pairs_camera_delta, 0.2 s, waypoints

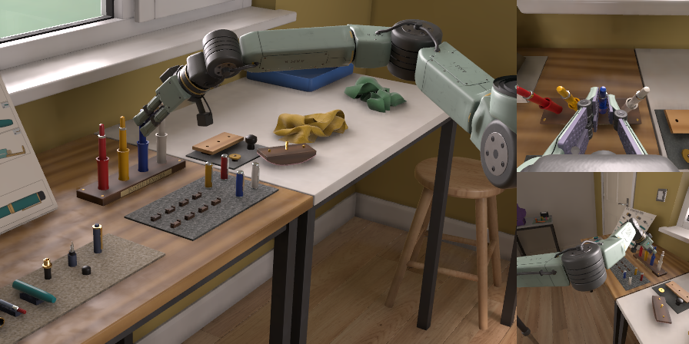R -221 -101 1731, -63 47 62, 55 -30 78, 12. Base. Camera 680, 4 -93 -37

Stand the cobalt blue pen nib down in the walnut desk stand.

position x=+0 y=+1 z=+1 rotation rx=-0.7 ry=+0.1 rz=-0.2 grip=+19 | base forward=+1 left=+0 turn_left=+0.0
